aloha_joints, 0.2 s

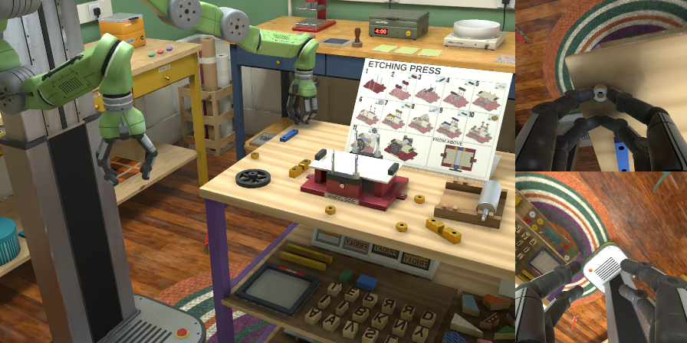R joints -3 -57 89 83 114 154 -112, 342 -193 196, 0 0 -100, -65 -76 0, 48, tips 18 -32 146, 18 32 147, -18 32 146, -18 -32 147. L joints 64 44 11 19 152 96 -106, 313 672 17, -2 -9 -100, 98 -22 0, 12, tips 19 13 146, 18 -15 146, -18 -6 144, -18 6 143. Torso joints 817. Base. Camera 1160 -976 715, -48 76 -43, 86 52 -4
[1.118, 0.773, 0.189, 0.334, 2.653, 1.673, -1.846, 0.09, 0.019, 0.013, 0.146, 0.018, -0.015, 0.146, -0.018, -0.006, 0.144, -0.018, 0.006, 0.143, -0.046, -0.997, 1.552, 1.450, 1.990, 2.694, -1.962, 0.38, 0.018, -0.032, 0.146, 0.018, 0.032, 0.147, -0.018, 0.032, 0.146, -0.018, -0.032, 0.147, 0.817, 0.000, 0.000, 0.000]

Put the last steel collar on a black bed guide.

[1.118, 0.759, 0.204, 0.340, 2.649, 1.682, -1.849, 0.00, 0.019, 0.000, 0.141, 0.018, 0.003, 0.139, -0.018, 0.005, 0.139, -0.018, -0.005, 0.139, -0.045, -0.997, 1.552, 1.450, 1.990, 2.693, -1.962, 0.38, 0.018, -0.032, 0.146, 0.018, 0.032, 0.147, -0.018, 0.032, 0.146, -0.018, -0.032, 0.147, 0.817, 0.000, 0.000, 0.000]
